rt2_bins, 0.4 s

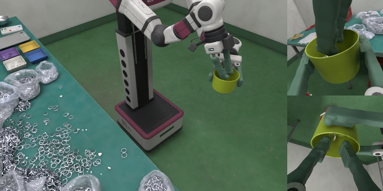R 622 -145 260, 45 9 -89, -19 98 0, 18. L 623 -143 233, 51 -86 -3, -86 -51 0, 79. Camera 917 -704 708, -59 43 -68, 62 78 -5

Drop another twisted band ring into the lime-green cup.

0 131 114 151 128 126 123 209 128 128 128 128 128 128 67
